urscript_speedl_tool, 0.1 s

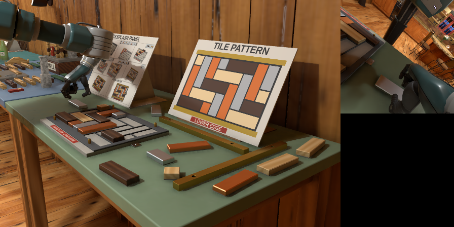R -384 351 1386, -2 100 -2, -82 -3 -57, 28, tips 16 17 107, 16 76 108, 7 44 74, -10 40 66, -21 39 60. Base. Camera 1232, 0 29 96, 100 2 0

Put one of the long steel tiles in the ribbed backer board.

speedl(in_tool([-0.008, -0.003, 0.062, 0.00, 0.00, 0.00]), a=5)
rq_move(180)
set_thumb([0.000, 0.000, 0.000])
set_index([0.000, 0.000, 0.000])
set_middle([0.000, 0.000, 0.000])
set_ring([0.000, 0.000, 0.000])
set_little([0.000, 0.000, 0.000])
set_base([0.000, 0.000, 0.00])
